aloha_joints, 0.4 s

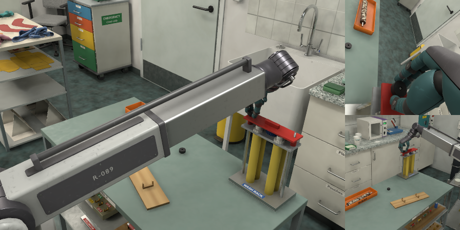R joints -9 100 289 34 -85 -67, 808 235 272, 1 0 -100, 22 98 0, 22, tips 14 28 123, 24 65 123, 7 65 124, -9 31 78, -18 32 70. Torso joints 687. Base. Camera 147 -568 818, 37 79 -49, 91 -41 2
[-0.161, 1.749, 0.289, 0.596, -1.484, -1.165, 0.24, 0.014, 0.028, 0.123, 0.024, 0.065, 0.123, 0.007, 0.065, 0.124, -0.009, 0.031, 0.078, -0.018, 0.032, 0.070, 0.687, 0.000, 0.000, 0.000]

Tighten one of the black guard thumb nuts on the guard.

[-0.232, 1.764, 0.225, 0.231, -1.152, -0.379, 0.06, 0.017, 0.044, 0.116, 0.023, 0.057, 0.121, 0.006, 0.056, 0.120, -0.009, 0.030, 0.074, -0.016, 0.031, 0.066, 0.686, 0.000, 0.000, 0.000]
